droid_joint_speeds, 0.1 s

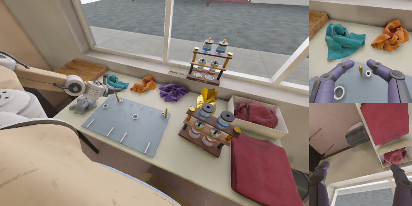R joints -26 133 37 103 -67 16 61, 460 -430 371, 40 -10 -91, 26 97 0, 126, tips 0 -74 146, 0 74 147. L joints 78 90 -117 113 -5 -47 -157, 395 587 128, 65 40 -65, 52 -85 0, 25, tips 0 21 146, 0 -21 147. Torso joints 437. Base. Head 36 48. Camera 90 47 627, 54 39 -74, 59 -81 0

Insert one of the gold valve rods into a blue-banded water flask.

[0.00, 0.00, 0.00, 0.00, 0.00, 0.00, 0.00, 0.00, 0.000, 0.000, 0.000, 0.000, 0.000, 0.000, 0.00, 0.00, 0.00, 0.00, 0.00, 0.00, 0.00, 0.80, 0.000, 0.000, 0.000, 0.000, 0.000, 0.000, 0.000, 0.000, 0.000, 0.00, 0.00, 0.00]
